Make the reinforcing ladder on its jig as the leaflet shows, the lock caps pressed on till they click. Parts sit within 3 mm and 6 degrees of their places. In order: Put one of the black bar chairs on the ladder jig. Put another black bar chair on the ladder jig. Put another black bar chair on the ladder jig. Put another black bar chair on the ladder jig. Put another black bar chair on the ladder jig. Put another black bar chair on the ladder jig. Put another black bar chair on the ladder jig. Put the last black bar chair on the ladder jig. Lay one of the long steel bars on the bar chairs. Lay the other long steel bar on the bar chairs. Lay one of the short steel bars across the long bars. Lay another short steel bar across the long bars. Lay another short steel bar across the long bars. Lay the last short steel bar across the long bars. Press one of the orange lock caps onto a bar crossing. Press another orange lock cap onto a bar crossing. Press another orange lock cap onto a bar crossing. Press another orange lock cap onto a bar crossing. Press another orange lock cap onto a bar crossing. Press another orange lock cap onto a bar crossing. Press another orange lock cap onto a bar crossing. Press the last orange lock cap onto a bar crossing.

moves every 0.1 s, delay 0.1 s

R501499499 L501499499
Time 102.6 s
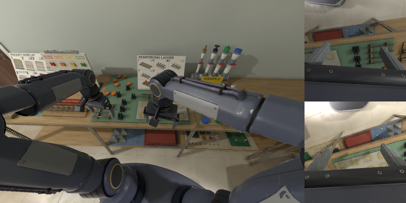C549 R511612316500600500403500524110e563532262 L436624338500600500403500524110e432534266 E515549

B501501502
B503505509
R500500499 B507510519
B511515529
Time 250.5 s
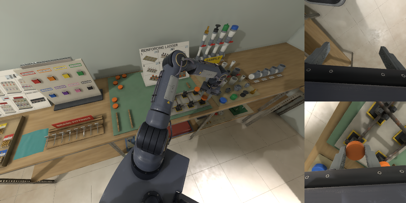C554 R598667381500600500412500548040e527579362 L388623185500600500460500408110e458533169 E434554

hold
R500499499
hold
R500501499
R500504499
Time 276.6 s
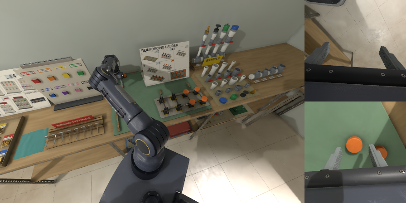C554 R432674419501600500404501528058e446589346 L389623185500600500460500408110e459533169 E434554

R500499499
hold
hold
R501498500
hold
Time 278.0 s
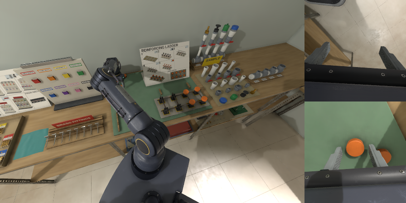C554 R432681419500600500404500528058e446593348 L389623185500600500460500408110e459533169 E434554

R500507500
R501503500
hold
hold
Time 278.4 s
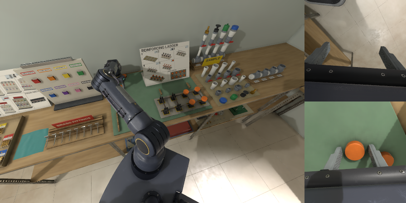C554 R432683419500600500404500528058e446594348 L389623185500600500460500408110e459533169 E434554

R501499499500501500460
R500499499500501500460
R500499499500500500460
hold
R501499499500500500460
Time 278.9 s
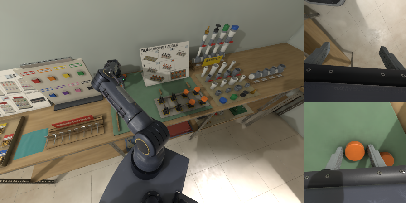C554 R432683419500600500404500529041e446594348 L389623185500600500460500408110e459533169 E434554

R501499499500500500490
R502490499500500500490
R505474499500500500490e499486493
R514463496
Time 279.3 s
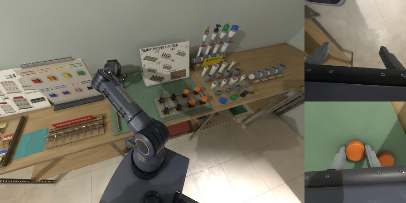C554 R433681419500600500404500529041e446592347 L389623185500600500460500408110e459533168 E434554

R529462491
R544471487
R552484485
R556494484e512475495
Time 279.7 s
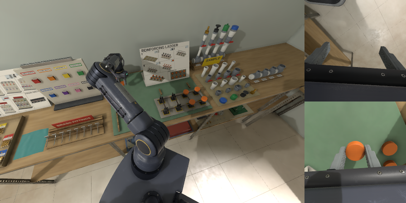C554 R446667416499600500404499529041e449577343 L389623185500600500460500408110e459533169 E434554

R557499483e513480498
R556499483e515481500
R557499483e518482502
R556499484e520484504
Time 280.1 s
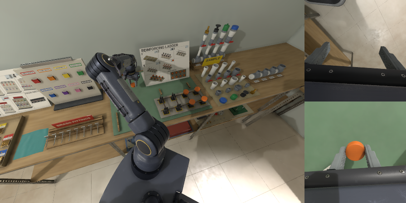C554 R469667409499600500404500529041e456568343 L388623185500600500460500408110e459533169 E434554

R558500484e522486506
R557499484e524487507
R556499483e525489507
R558499483e526490508
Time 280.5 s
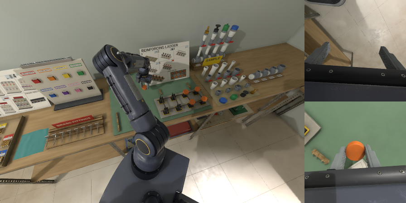C554 R492667403500600500404500529041e466563346 L388623185500600500460500408110e458533169 E434554

R558499483e527492509
R557499483e528494510
R557499483e529496509
R557499484e530498510
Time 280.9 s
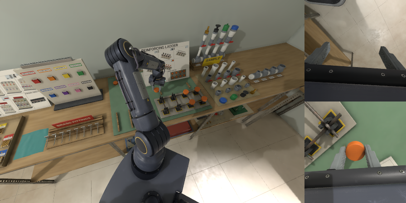C554 R515667397500600500404500529041e477560350 L388623185500600500460500408110e458533169 E434554

R557499483e531500510
R552499485e528502509
R542500487
R530499491
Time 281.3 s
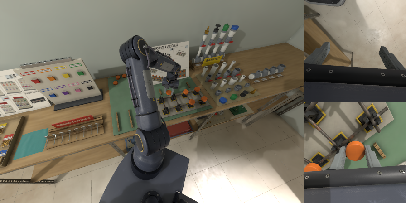C554 R537667391500600500404500529041e489561354 L388622185500600500460500408110e458533169 E434554

hold
R503499499
hold
hold
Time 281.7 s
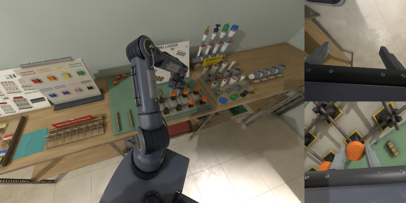C554 R543667389500600500404500529041e491561355 L388622185500600500460500408110e458533169 E434554

R500503499499500500500
R501507499497500501500
R501508499
R501507499
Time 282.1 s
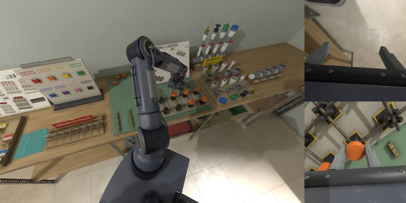C554 R543669389499600497404500529041e491563357 L388622185500600500460500408110e458533169 E434554

R500507499
R500507499
hold
R500505498
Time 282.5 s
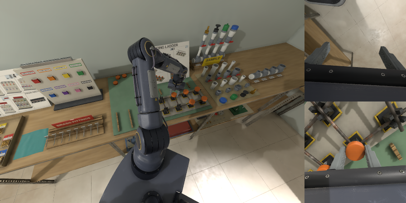C554 R543670390499600498404500529041e492564358 L388622185500600500460500408110e458533169 E434554

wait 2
R500502498
R500500498499500500517
hold
R500499498
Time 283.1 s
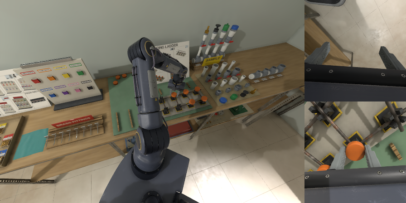C554 R543670390499600497404500529041e492564357 L388622185500600500460500408110e458533169 E434554

hold
R500499499
hold
R499497500
R497485501501499500500
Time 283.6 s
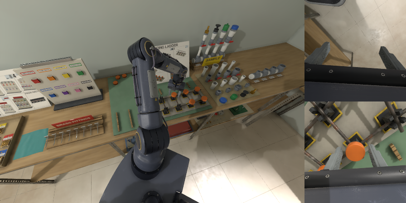C554 R543670389499600497404500529058e491564357 L388622185500600500460500408110e458533169 E434554

R491473503502497500500
R475476508503495500500e485482484
R458487514503494500500e477487485
R449496518504494500500e475492487
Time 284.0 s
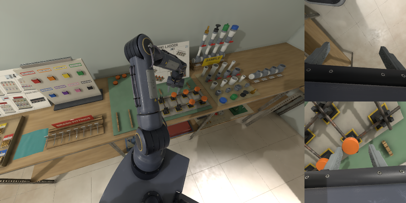C554 R535662392499600500403499524058e486557351 L388623185500600500460500408110e458533169 E434554

R448499518504494500500e476495487
R448499518504494500500e476497488
R447499518504493500500e477499489
R448499519504493500500e477501490
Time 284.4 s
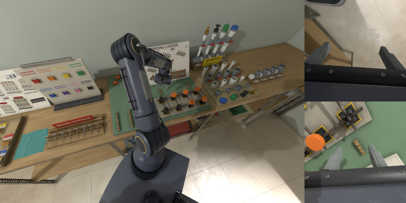C554 R514662399500600505401499515058e476556345 L388623185500600500460500408110e458533169 E434554

R447500518504493500500e477503491
R448500518504494501500e477504492
R447499518505494501500e477506493
R449499518505494500500
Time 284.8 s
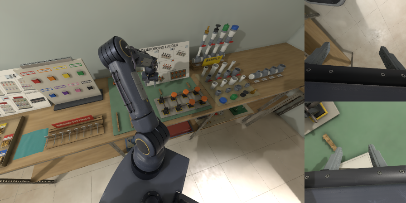C554 R492662407499599511400498506058e467558342 L388623185500600500460500408110e458533169 E434554

R448499518504493500500
R448499518504493500500
R449500517504494501500
R449500517504494501500e479516496
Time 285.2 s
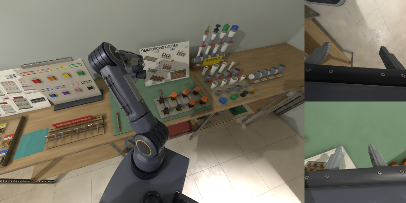C554 R470662414498599516400498496058e458562340 L388623185500600500460500408110e458533169 E434554

R448499518504494500500
R447499519505493500500
R447499519505493500500
R449499518505494501500
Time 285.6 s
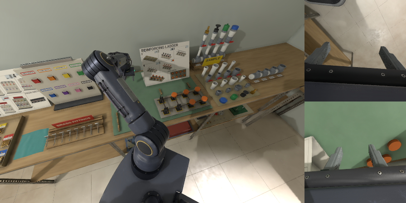C554 R448662422496598522401499487058e450570339 L389622185500600500460500408110e459533169 E434554

R450501517504494501500
R452511517504494500500e485532506
R458522515504494500500e486537508
R466526512504494500500e490534508
